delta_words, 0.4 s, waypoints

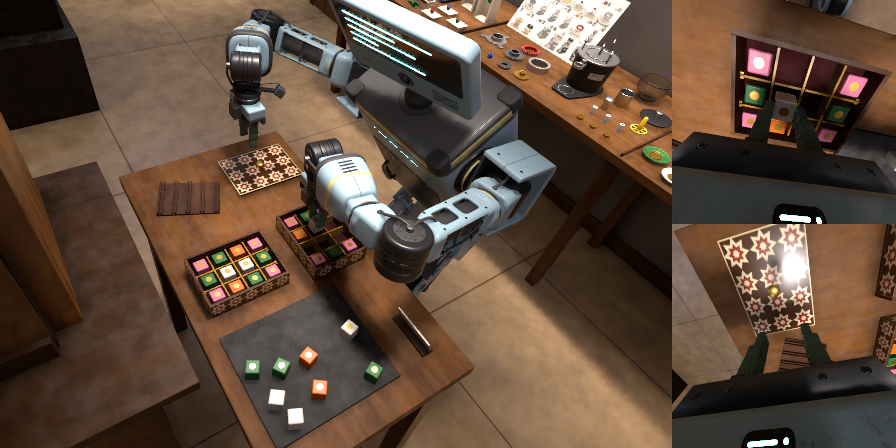R -147 820 1033, 0 100 0, 54 0 -84, 45. L 50 892 822, 0 100 2, 55 1 -84, 29. Base. Camera 968, 8 74 67, 99 -11 0

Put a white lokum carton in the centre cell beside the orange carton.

R right 1 tipaway 0 L down 28 tipaway 0 close 3 B500500500
